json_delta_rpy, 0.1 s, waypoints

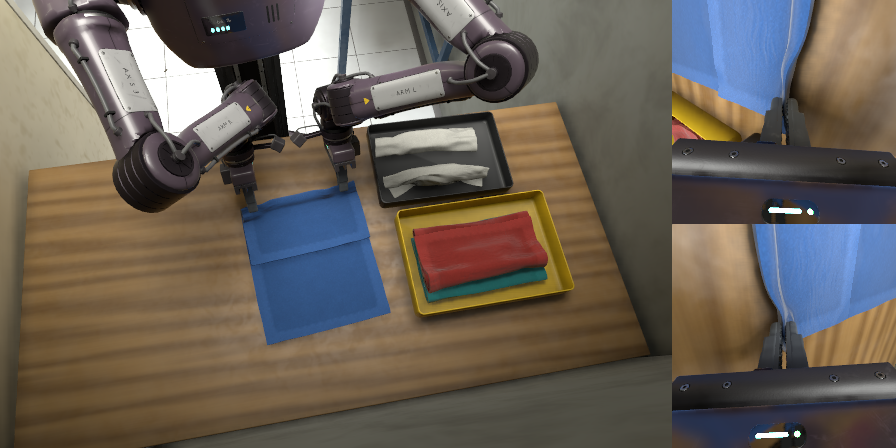R 280 -80 34, 53 -3 -85, 85 -4 53, 4. L 290 133 35, 53 -3 -85, -85 4 -53, 4. Base. Camera 693 -45 1012, -30 13 -94, 30 95 3

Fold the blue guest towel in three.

{"right": {"position": {"x": -3.4, "y": -0.2, "z": -1.8}, "rotation": {"roll": 0.0, "pitch": -1.5, "yaw": 0.0}, "grip": 0.00}, "left": {"position": {"x": -2.8, "y": -0.4, "z": -1.7}, "rotation": {"roll": 0.0, "pitch": -0.2, "yaw": -0.2}, "grip": 0.00}, "base": {"forward": 0.0, "left": 0.1, "turn_left": 0.0}}
